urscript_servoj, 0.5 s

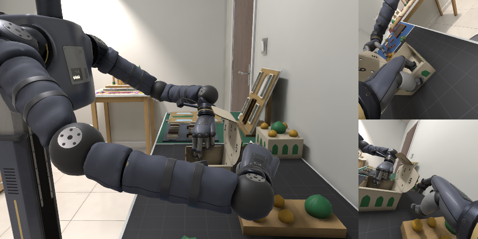R joints 49 30 -37 41 133 -79 -82, 623 -187 100, -1 76 -65, 37 61 70, 39, tips 15 20 124, 24 74 125, 6 74 125, -10 40 66, -22 39 59. L joints 51 29 -61 87 87 -69 -57, 501 40 41, 3 -5 -100, 16 99 -4, 3, tips 19 -40 123, 23 -60 124, 8 -56 122, -10 -44 55, -23 -41 50. Torso joints 677. Base. Camera 532 -797 378, -12 96 -24, 99 11 -2
servoj([0.8489, 0.5198, -0.6539, 0.7122, 2.3216, -1.3749, -1.4372]) # right
rq_move(151) # right
set_thumb([0.015, 0.020, 0.124]) # right
set_index([0.024, 0.074, 0.125]) # right
set_middle([0.006, 0.074, 0.125]) # right
set_ring([-0.010, 0.040, 0.066]) # right
set_little([-0.022, 0.039, 0.059]) # right
servoj([0.8879, 0.4976, -1.0600, 1.5114, 1.5126, -1.2104, -0.9914]) # left
rq_move(247) # left
set_thumb([0.019, -0.040, 0.123]) # left
set_index([0.023, -0.060, 0.124]) # left
set_middle([0.008, -0.056, 0.122]) # left
set_ring([-0.010, -0.044, 0.055]) # left
set_little([-0.023, -0.041, 0.050]) # left
set_torso([0.677])
set_base([0.000, 0.000, 0.0000])

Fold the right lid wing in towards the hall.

servoj([0.6423, 0.6831, -0.6461, 1.1700, 2.3670, -1.1585, -1.3213]) # right
set_index([0.023, 0.074, 0.126]) # right
set_little([-0.021, 0.039, 0.059]) # right
servoj([0.8743, 0.4884, -1.0688, 1.4766, 1.5103, -1.2040, -1.0146]) # left
rq_move(255) # left
set_thumb([0.020, -0.073, 0.104]) # left
set_index([0.021, -0.045, 0.118]) # left
set_middle([0.006, -0.044, 0.116]) # left
set_ring([-0.010, -0.043, 0.056]) # left
set_little([-0.022, -0.041, 0.050]) # left
set_torso([0.676])
set_base([0.000, 0.000, -0.0003])
